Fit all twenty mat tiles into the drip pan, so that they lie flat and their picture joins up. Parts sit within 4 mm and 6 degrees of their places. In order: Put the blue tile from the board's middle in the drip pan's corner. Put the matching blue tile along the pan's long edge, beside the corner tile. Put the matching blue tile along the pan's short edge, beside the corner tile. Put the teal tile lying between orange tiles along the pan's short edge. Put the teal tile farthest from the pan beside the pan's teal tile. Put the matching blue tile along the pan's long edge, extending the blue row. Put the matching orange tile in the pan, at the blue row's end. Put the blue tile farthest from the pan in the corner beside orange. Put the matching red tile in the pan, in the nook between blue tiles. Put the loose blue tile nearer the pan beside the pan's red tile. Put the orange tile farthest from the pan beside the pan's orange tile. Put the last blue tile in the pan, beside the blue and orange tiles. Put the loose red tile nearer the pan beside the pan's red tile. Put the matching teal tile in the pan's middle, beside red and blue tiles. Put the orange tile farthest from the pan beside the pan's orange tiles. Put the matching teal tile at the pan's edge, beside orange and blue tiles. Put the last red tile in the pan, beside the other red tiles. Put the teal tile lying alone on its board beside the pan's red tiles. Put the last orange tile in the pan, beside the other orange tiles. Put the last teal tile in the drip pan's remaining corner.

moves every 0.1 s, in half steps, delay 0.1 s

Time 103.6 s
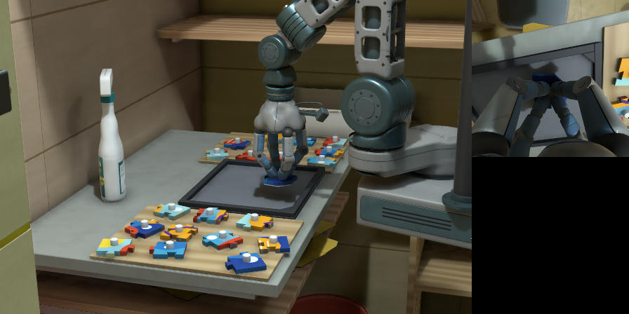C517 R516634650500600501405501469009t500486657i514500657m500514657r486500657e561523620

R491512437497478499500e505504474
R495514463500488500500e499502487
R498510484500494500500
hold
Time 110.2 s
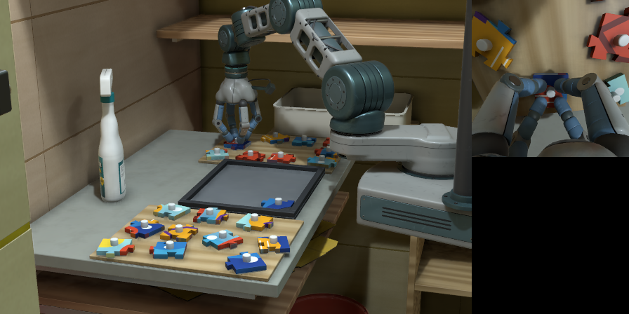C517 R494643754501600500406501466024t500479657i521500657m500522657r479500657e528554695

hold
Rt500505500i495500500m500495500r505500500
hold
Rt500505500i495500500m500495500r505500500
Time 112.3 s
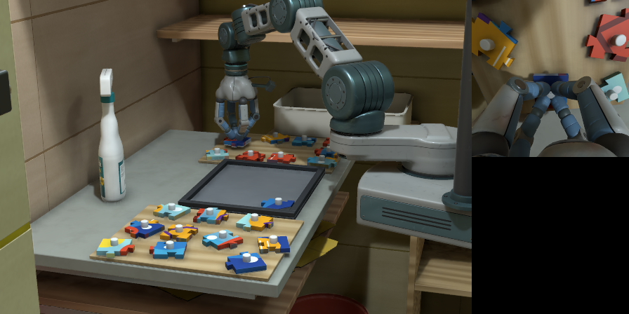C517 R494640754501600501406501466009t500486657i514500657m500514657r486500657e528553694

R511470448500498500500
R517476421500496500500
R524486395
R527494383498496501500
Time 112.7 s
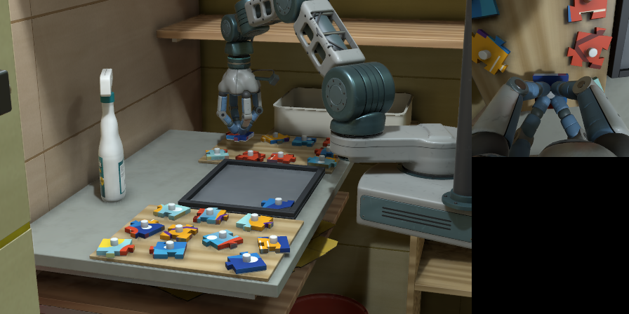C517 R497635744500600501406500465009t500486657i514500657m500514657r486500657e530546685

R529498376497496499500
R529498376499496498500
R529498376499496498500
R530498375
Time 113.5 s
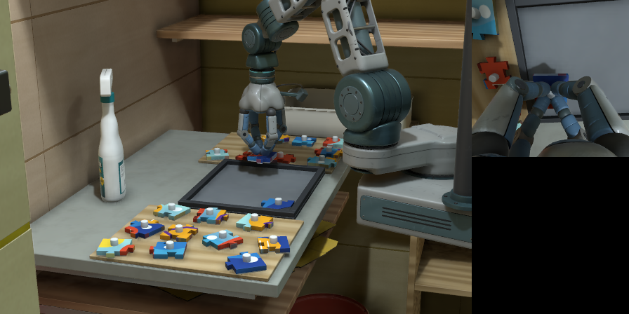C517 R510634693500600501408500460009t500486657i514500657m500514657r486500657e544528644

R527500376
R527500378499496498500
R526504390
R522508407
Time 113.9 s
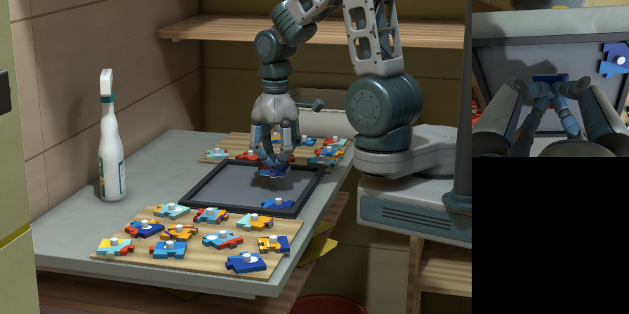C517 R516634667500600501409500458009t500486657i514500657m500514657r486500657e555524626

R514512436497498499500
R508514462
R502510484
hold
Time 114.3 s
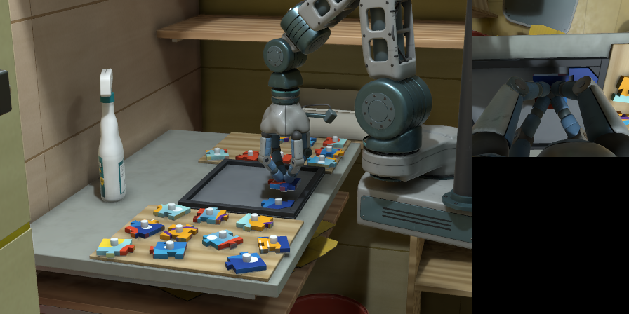C517 R520636653500600500410501457009t500486657i514500657m500514657r486500657e561523618

hold
hold
R501512502500498500500
R503522501
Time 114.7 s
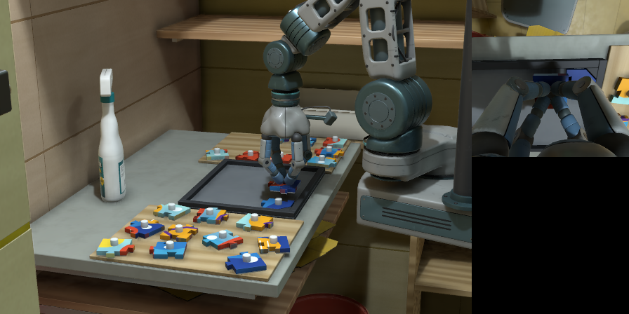C517 R520637652501600500410500456009t500486657i514500657m500514657r486500657e560523618

R503522501e491508504
R500516500e494510502
R500514500e493506505
R499514503e493504505
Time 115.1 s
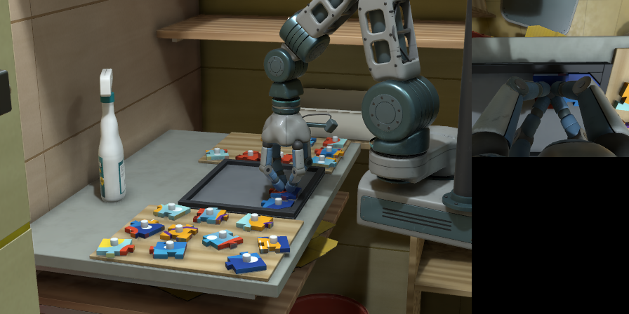C517 R520641652500600500410500456009t500486657i514500657m500514657r486500657e558525619

R500514500
R502508499
R500504500
hold
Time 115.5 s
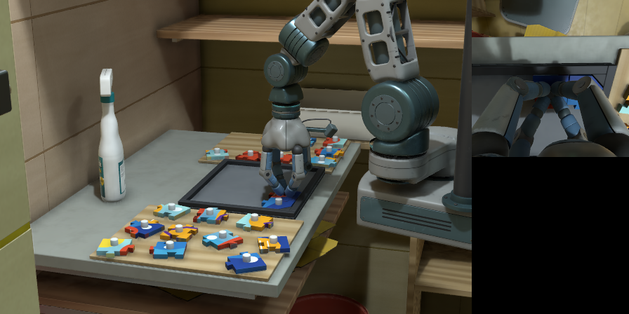C517 R520643652501600500410500456009t500486657i514500657m500514657r487500657e557525621

hold
Rt500503498i494500497m500494497r506500497
Rt500501500i501500500m500501500r501500500
Rt500498500i502500500m500502500r498500500
Rt500496500i504500500m500504500r496500500
Rt500493500i506500500m500506500r493500500
Rt500493500i507500500m500507500r492500500
Rt500494500i506500500m500507500r492500500
Rt500496500i505500500
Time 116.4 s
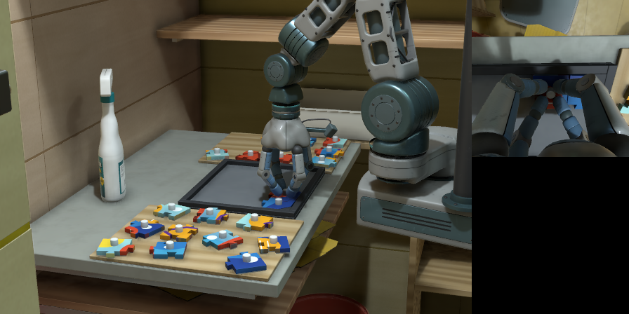C517 R520643652500600500410500456022t500480657i520500657m500520657r481500657e557525621

R500494500i503500500
R500480500t500503499i495500499m500496499r505500499
R497466497t500507498i489500497m500490497r511500497
R489454489500498500500t500509497i487500495m500487495r513500495
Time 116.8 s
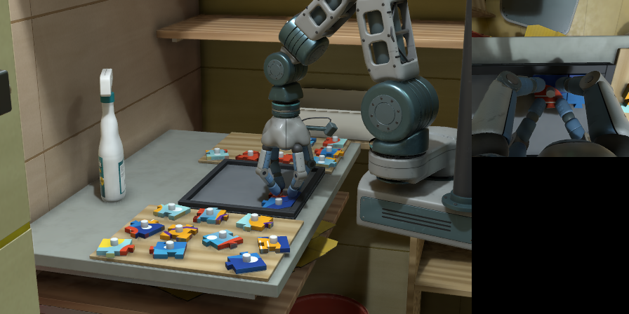C517 R520642652501600500410501456028t500477657i523500657m500524657r477500657e558525620

R473454472500496500500t500498501i502500501m500502501r498500501
R456460451500494500500t500496502i506500503m500505503r493500503
R439474430500492500500
R424486417500492500500
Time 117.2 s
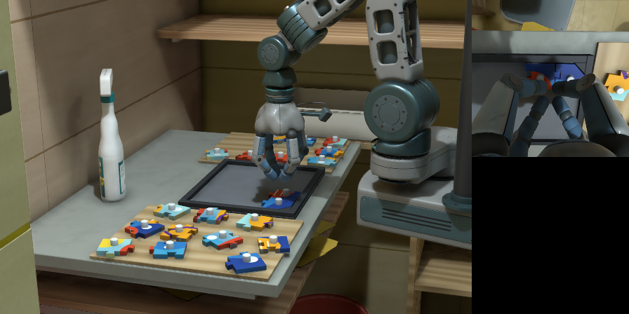C517 R515633647500600500411501454020t500480656i518500656m500519656r482500656e562524615

R419496408498490501500
R416500407498488501500
R416500407498488501500e452518479
R416500407498490501500
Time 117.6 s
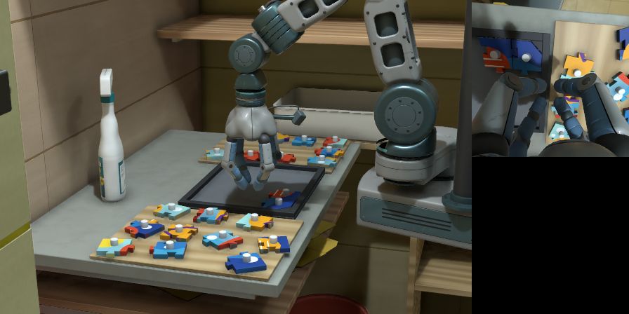C517 R499631628501600500415501447023t500479657i521500657m500521657r478500657e556525612

R418502406499490503500
R417502409501490502500
R415502410499490503500
R417500409498490501500
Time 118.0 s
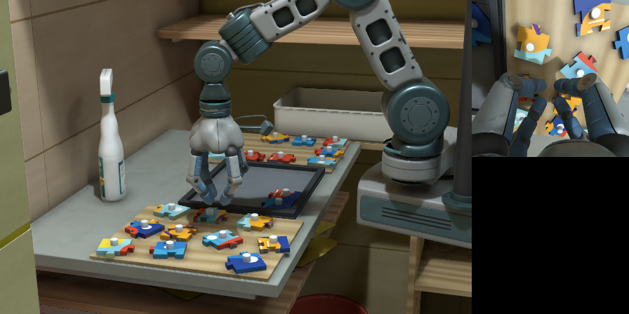C517 R482631608501600501419501441023t500479657i521500657m500521657r478500657e544530606

R422502416498490501500
R429502423499490503500
R445504441499492503500
R465504463e474526485
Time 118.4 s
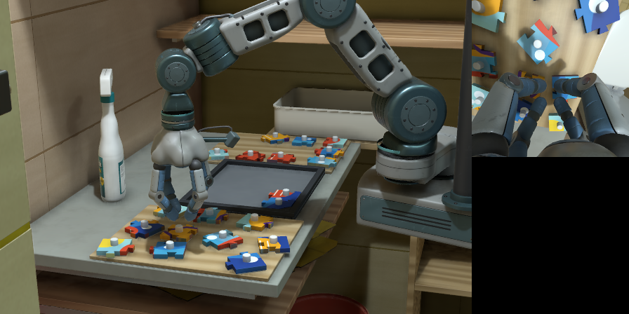C517 R466631590501600501423501436023t500479657i521500657m500521657r478500657e531538600

R482504484e488516492
Re498506496
hold
hold
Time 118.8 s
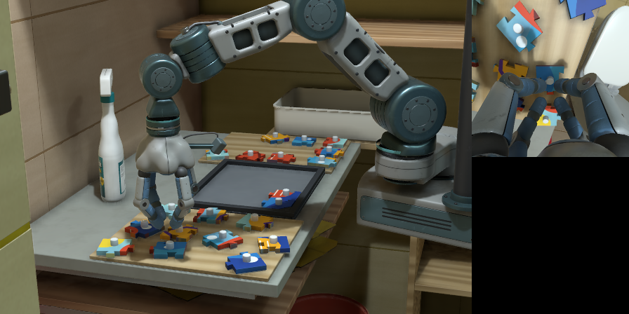C517 R462632584501600501425501434023t500479657i521500657m500521657r478500657e527542598

hold
R501514502
R501530502
R501542502
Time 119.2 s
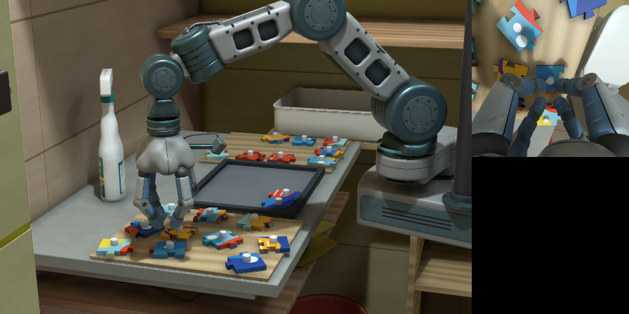C517 R462633584500600500425500434023t500479657i521500657m500521657r478500657e527542598

R501544502
R501536502
R500524500
R500514500
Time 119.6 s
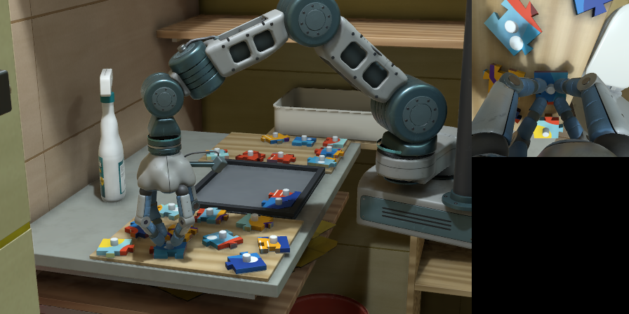C517 R462641585500600500425500434023t500479657i521500657m500521657r478500657e525545597

R500508500
hold
Rm500501500
Rt500504500i496500500m500496500r504500500
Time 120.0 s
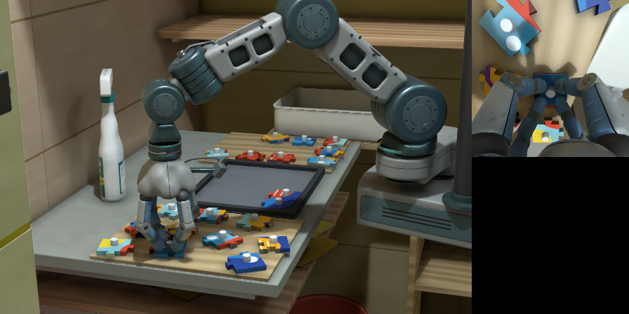C517 R462643584500600500425500434023t500479657i521500657m500521657r478500657e524545597

hold
Rt500504500i495500500m500496500r505500500
Rt500504500i495500500m500496500r505500500
Rt500504500i495500500m500496500r505500500
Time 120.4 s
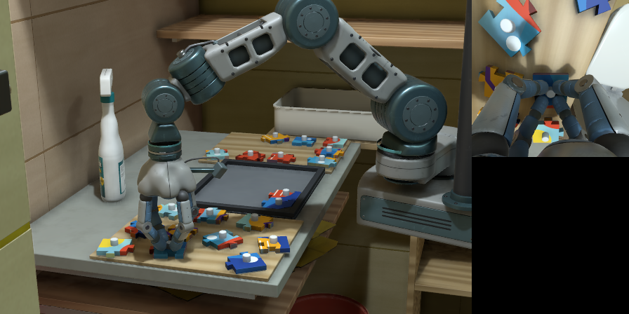C517 R462643584500600500425500434015t500483657i517500657m500517657r483500657e524545597

Rt500504500i501500500m500496500r505500500
Rt500499500m500498500r501500500
Rt500503498i494500497m500496497r504500497
Rt500506496i489500495m500491495r508500495
Rt500509496i486500494m500489494r512500494
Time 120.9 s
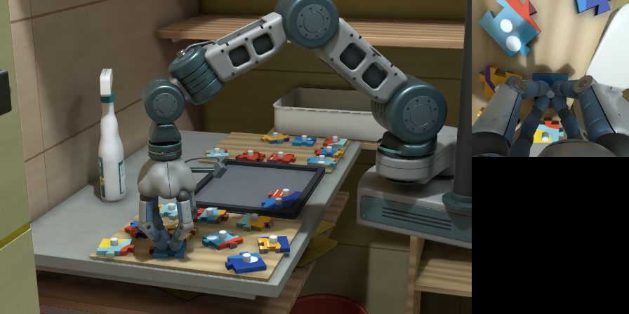C517 R462643584500600500425500434011t500485657i515500657m500514657r486500657e524545597

Rt500505498i492500497m500493497r508500497
hold
Rt500506498i491500496m500491496r509500496
Rt500507497i489500495m500490495r510500495
Rt500508496i488500494m500489494r511500494
hold
R500500500t500507496
R500496500
R500488500
R500478500
R502470506500504500500
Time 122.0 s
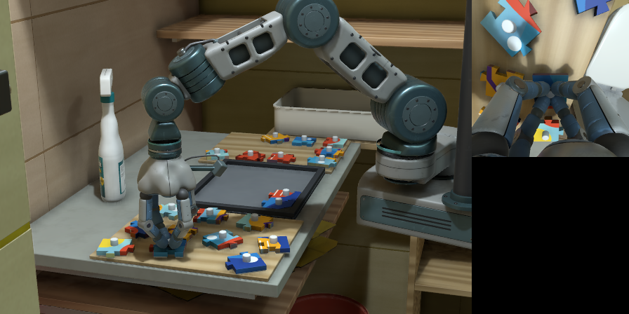C517 R462642584500600500424500434009t500486657i515500657m500514657r487500657e525545597

R509470511500510500500
R521472530500526500500
R536476550500544500500
R549482571500562500500
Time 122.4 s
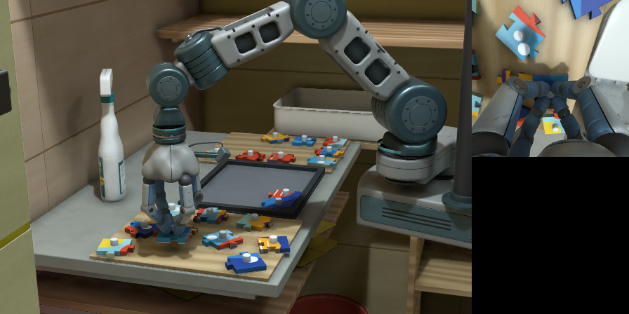C517 R464636589500600500417500445009t500486657i515500657m500514657r487500657e528541599

R560490583500576500500e552472526
R566496592501584497500
R570498595501584497500
R566498596502584499500
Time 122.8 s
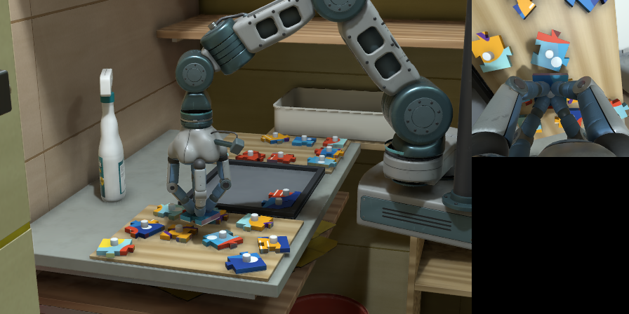C517 R477634606500600500400500497009t500486657i515500657m500514657r487500657e538535605

R568498595500586500500
R569500593500586500500
R567500594502586499500
R563502589501580497500
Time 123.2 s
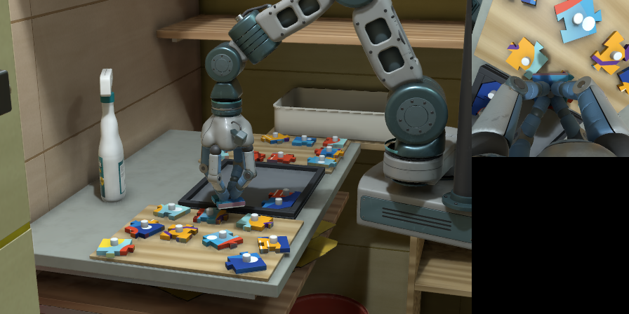C517 R490634626500600500417500555009t500486657i515500657m500514657r487500657e548530611

R556506578501570497500
R545510561500554500500
R528512541500536500500
R515510520502518499500
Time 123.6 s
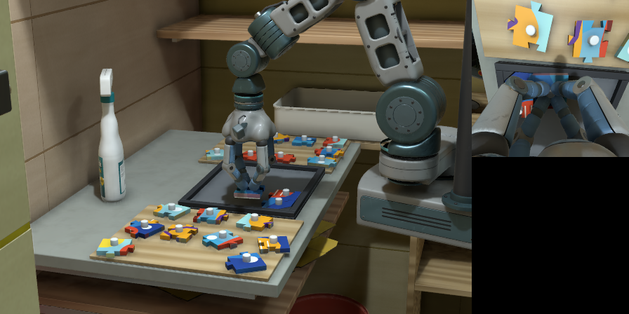C517 R501636642500600500450500587009t500486657i515500657m500514657r487500657e553527616

R505506507502506499500
hold
hold
hold
R500512500
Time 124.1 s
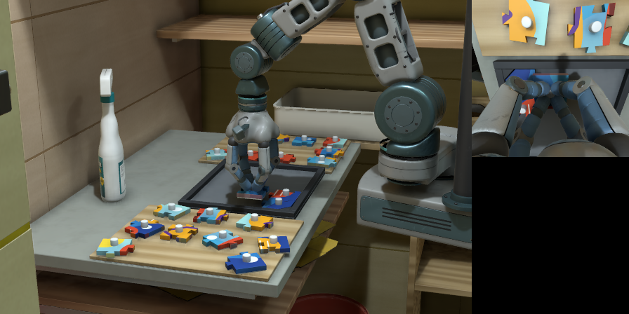C517 R502637643500600500455500589009t500486657i515500657m500514657r487500657e553527617

R501522502
R502522504
R501516502
R500514500e497510499
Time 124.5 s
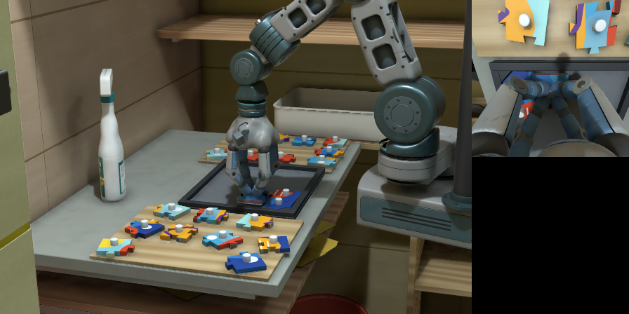C517 R502640643500600500455500589009t500486657i515500657m500514657r487500657e551528618

R500514500i488499494m499489495r511499494
R502512499i488499494m499489495r511499494
R500510500i488499494m499489494r511499494
R500506500i488499494m499489494r511499494
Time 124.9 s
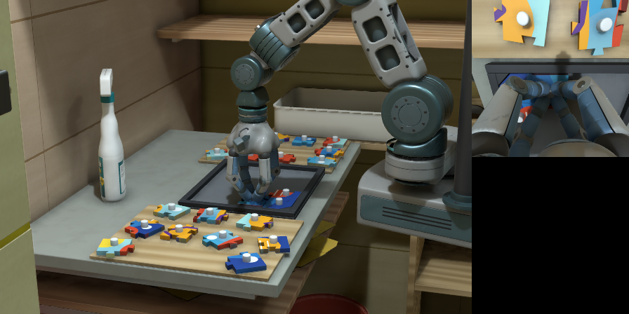C517 R502643643500600500455500589009t500486657i515500657m500514657r487500657e550530619

Ri488499494m499489494r511499494
Ri488499494m499489494r511499494
Ri488499494m498489494r511499494
Ri488499494m498490494r511499494
Rt500503498i494500497m499495497r506500497
Rt500499500i501500500m500500501r500500501
Rt500498500i502500500m500502500r498500500
Rt500496500i504500500m500504500r496500500
Rt500495500i505500500m500506500r493500500
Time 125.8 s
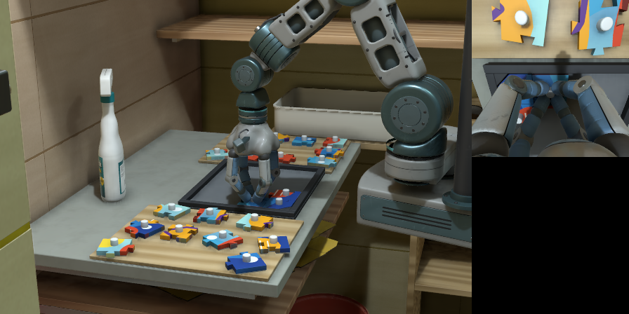C517 R502643643500600500455500589012t500484657i516500657m500515657r486500657e550530619

Ri506500500m500507500r492500500
Rt500497501i506500501m500507501r492500501
Rt500497501i505500501
R500494500i504500501m500504501r496500501
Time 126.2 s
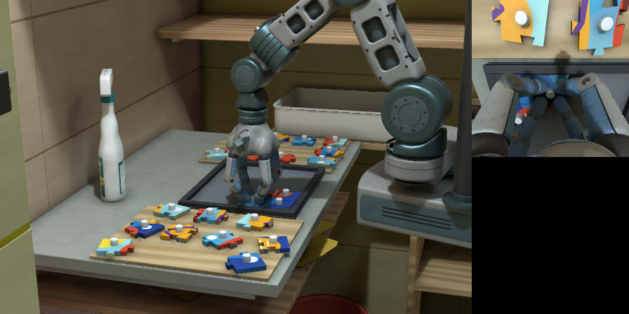C517 R502643643500600501455500589022t500480657i521500657m500521657r479500657e550530619

R500482500
R498466494500504500500i500500501m500499500r501500500
R496454484500506500500t500501500i498500500m500498500r502500500
R487454464499514498500r503500500
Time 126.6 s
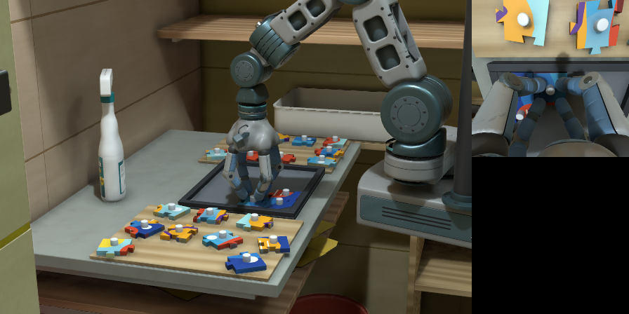C517 R502640643500600500456500590028t500477658i524500658m500524658r476500658e552529618

R477460438499524498500m500498500
R468472413500534500500
R463486394500542500500
R459494385500546500500
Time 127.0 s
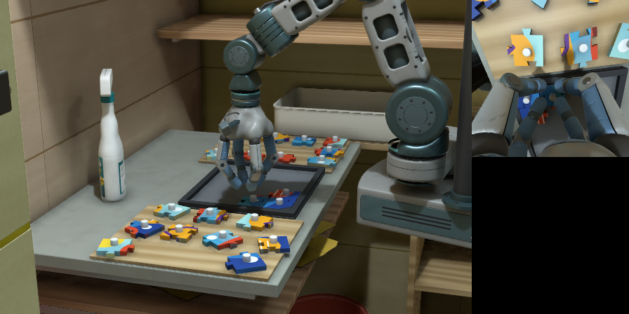C517 R498632631501600500470500596024t500479658i522500658m500522658r478500658e555527612

R456500384500548500500
R461502391498546501500
R466502402499540503500e476508473
R473502425499530503500e479506481
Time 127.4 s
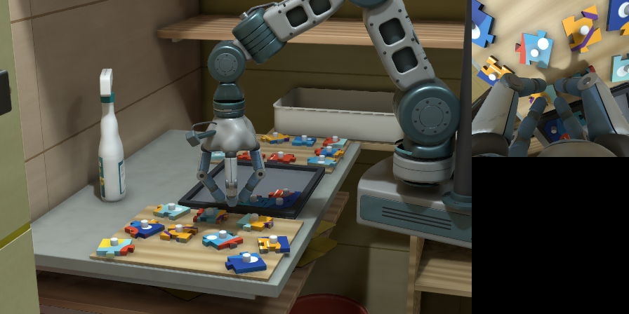C517 R490631607501600501503499600024t500479658i522500658m500521658r479500658e551529604

R481504454498520501500
R490504476498512501500
hold
hold
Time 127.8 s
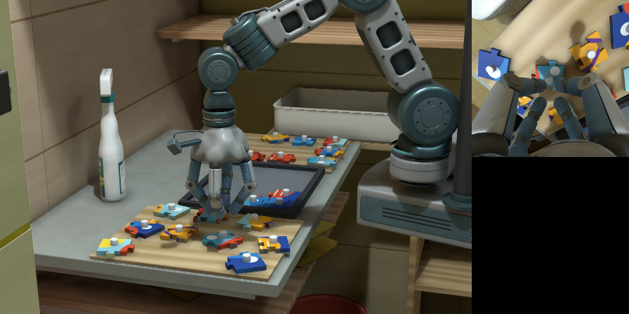C517 R486632596501600500520500598024t500479658i522500658m500521658r479500658e548531601

hold
hold
hold
R503514501
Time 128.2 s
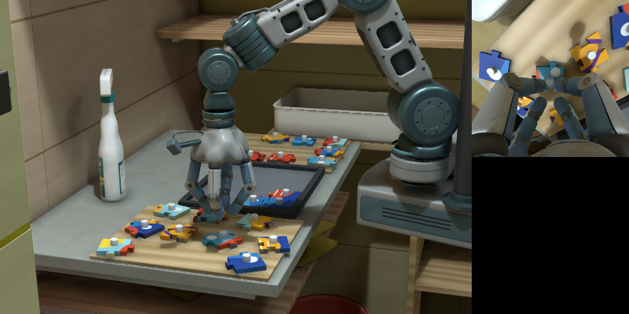C517 R486632596500600500520500598024t500479658i522500658m500521658r479500658e548531601

R503530501
R503542501
R501544502
R501536502
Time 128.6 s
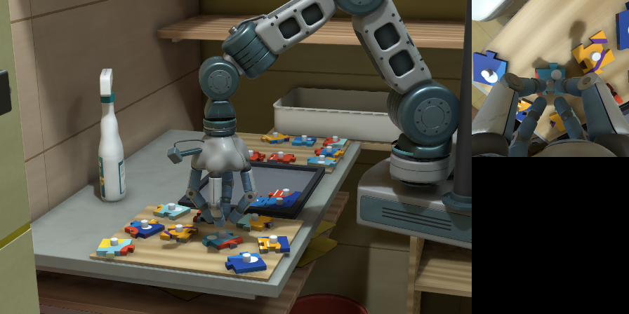C517 R486637596500600500520500598024t500479658i522500658m500521658r479500658e546532601

R502526499
R502514499
R500508500
hold
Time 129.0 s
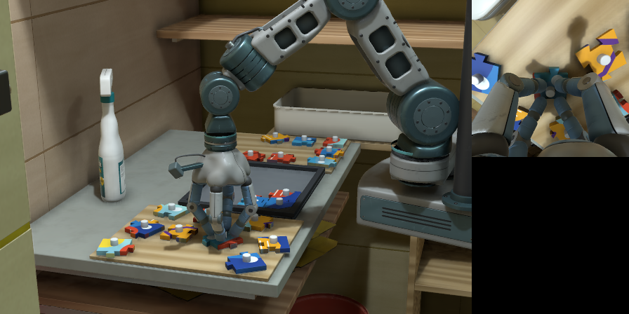C517 R486643596500600500520500598024t500479658i522500658m500521658r479500658e543534600

hold
Rt500505500i495500500m500495500r505500500
hold
Rt500505500i495500500m500495500r505500500
Rt500505500i495500500m500495500r506500500
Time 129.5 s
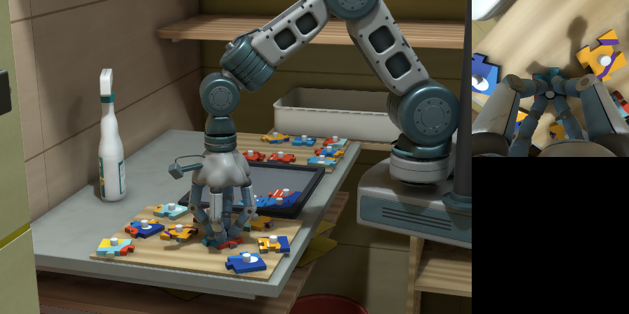C517 R486643596500600500520500598017t500482658i519500658m500518658r482500658e543534600

Rt500505500i495500500m500495500r505500500
Rt500500499i495500500m500494500r503500500
Rt500503498i496500498m500496498r504500498
Rt500507496i492500495m500492495r509500495
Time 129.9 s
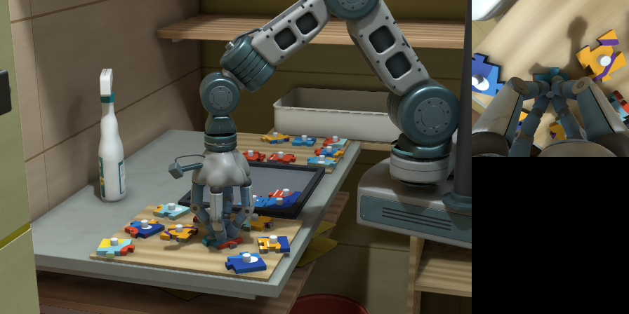C517 R486643596500600500520500598011t500484658i515500659m500514659r485500659e543534600

Rt500510496i488500493m500488493r513500493
Rt500509496i488500493m500488493r513500493
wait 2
R500498500
R500492500
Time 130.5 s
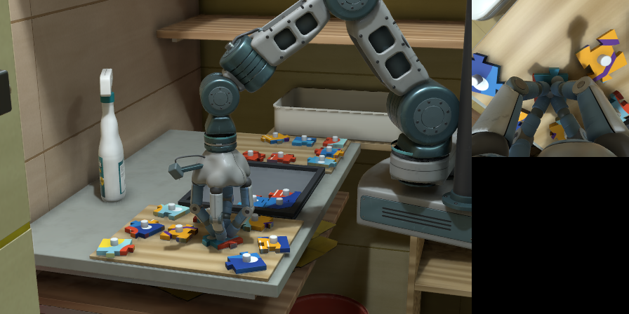C517 R486643596500600500520500598009t500486657i514500657m500514657r486500658e543534600

R500482500
R501474502500498500500
R500470506500492500500
R501470513500484500500
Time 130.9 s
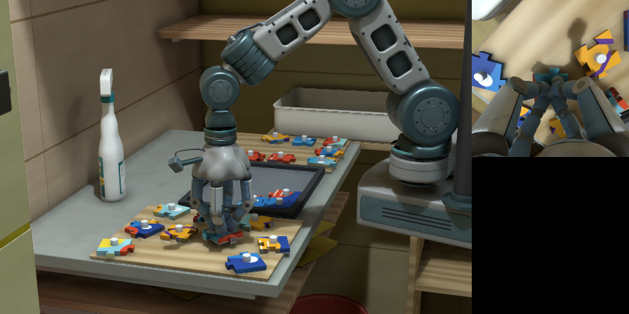C517 R486639596500600500519500598009t500486657i514500657m500514657r486500658e544533601

R502474525500468500500
R502480540500452500500
R503488553500436500500
R504494561499426498500
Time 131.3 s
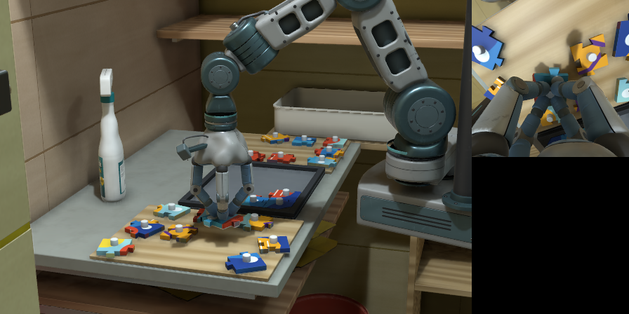C517 R486634602500600500492500600009t500486657i514500657m500514657r486500658e547530603

R503498564500422500500
R503500564500422500500
R504500561502422499500
R505500563502422499500e497500523
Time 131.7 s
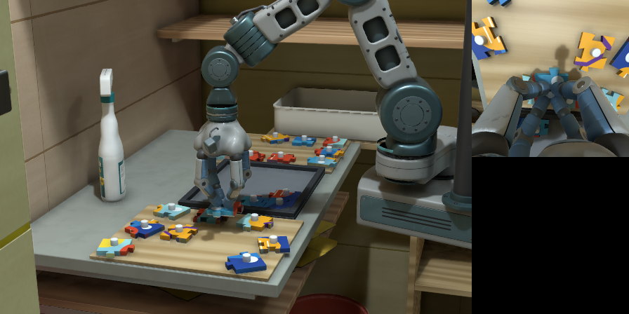C517 R487634615500600500441500581009t500486657i514500657m500514657r486500658e546528609

R505500563500420500500e497500523
R505498563500420500500
R505498563500422500500
R505500563499422498500
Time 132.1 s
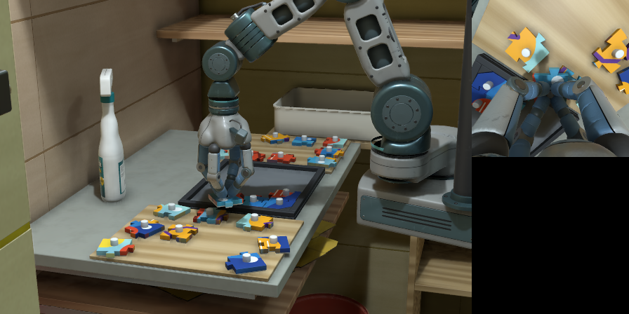C517 R487634628500600500407500536009t500486657i514500657m500514657r486500658e545528614

R505500563501422497500
R504502561502422499500
R503504555500430500500
R502508547500440500500
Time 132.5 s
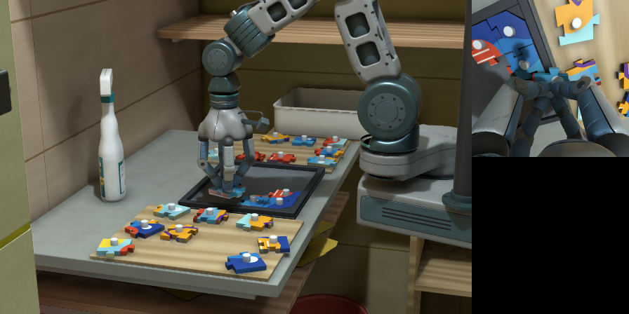C517 R488634641501600500402501481009t500486657i514500657m500514657r486500658e543527621

R501512534500458500500
R501512519500476500500
R501508508500490500500
hold
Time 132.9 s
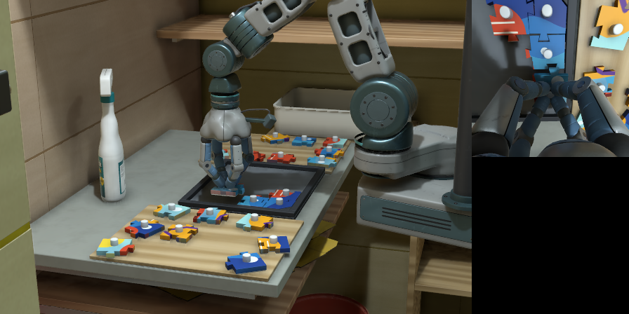C517 R488637647501600500410500456009t500486657i514500657m500514657r486500658e541527625

hold
hold
R500510500500498500500
R500520500500496500500
R500522500
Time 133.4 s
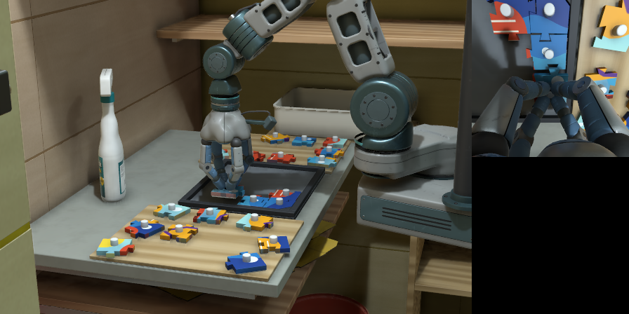C517 R488638647501600500411500455009t500486657i514500657m500514657r486500658e540528626

R500516500
R503514501
R501514502
R500512500
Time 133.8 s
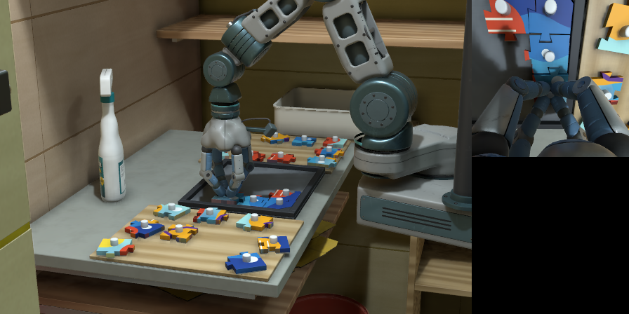C517 R488642647501600500411501454009t500486657i514500657m500514657r486500658e538529627

R500510500
Ri489499494r513499493
Ri489499494r512499493
Ri488499494r512499493
Ri488499494r512499493
Ri488499494r512499494
Rt500504498i494499497m500494497r506499497
Rt500499500i501500500m500500501r500500501
Rt500498500i502500500m500502500r498500500
Rt500496500i504500500m500504500r496500500
Rt500494500i506500500m500507500r493500500
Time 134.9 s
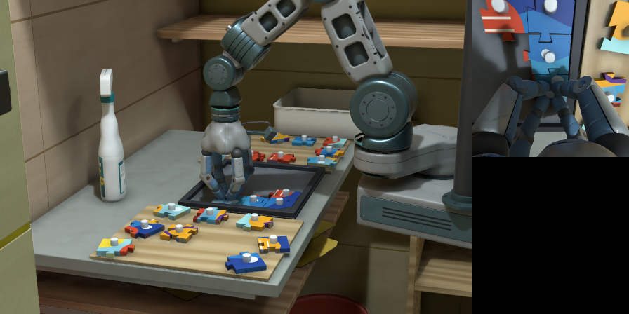C517 R488643648500600500411500454011t500484658i516500658m500515658r485500658e537529627

Rt500494500m500508500r493500500
Rt500495500i505500500m500507500r493500500
Rm500506500r495500500
R500494500t500498500i503500500r496500500
